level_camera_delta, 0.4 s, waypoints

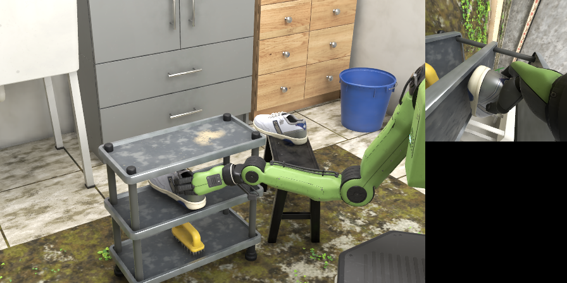R -68 870 1424, -55 41 73, -80 1 -60, 58, tips 17 14 125, 20 90 128, 4 83 125, -12 87 122. Camera 1217, 0 45 89, 100 0 0

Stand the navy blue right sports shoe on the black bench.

R621439433479500481485t499533491i501494500m500485497r500500500
